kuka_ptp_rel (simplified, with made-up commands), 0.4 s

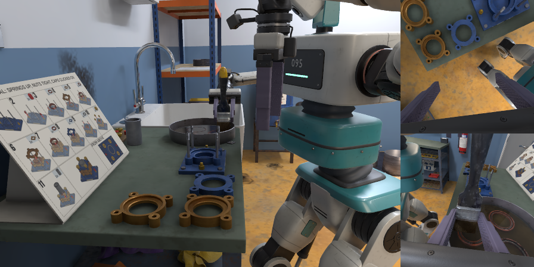R joints 103 137 -111 124 -40 76 -88, 228 -328 72, 36 82 -44, 91 -41 0, 50. L joints 121 46 -87 122 122 -99 39, 320 163 186, 1 0 -100, -65 -76 -1, 128. Torso joints 304. Base. Camera 648 726 331, -28 -92 -27, -95 30 -2

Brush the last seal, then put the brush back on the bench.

R: PTP_REL {A1 1.75, A2 -2.25, A3 -0.94, A4 -1.24, A5 -0.45, A6 -0.71, A7 1.22}
R: GRIP(39.8)
L: PTP_REL {A1 -0.09, A2 0.05, A3 -0.06, A4 0.11, A5 -0.11, A6 0.10, A7 0.01}
SET_torso({t1 0.9})
